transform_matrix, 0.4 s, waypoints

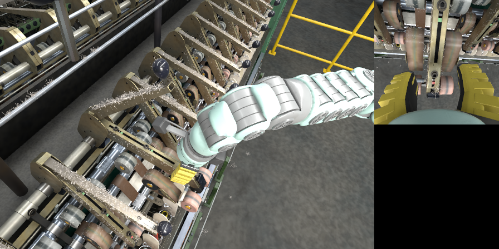R 760 -102 1408, 13 -28 -95, -52 -84 18, 53. Camera 906 153 1879, -31 -57 -76, -93 35 12
matrix: 0.846 -0.517 0.128 0.760 -0.469 -0.837 -0.281 -0.102 0.252 0.178 -0.951 1.408; gripper: 0.053

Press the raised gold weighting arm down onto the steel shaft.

matrix: 0.790 -0.598 0.134 0.760 -0.566 -0.796 -0.217 -0.102 0.237 0.095 -0.967 1.397; gripper: 0.052
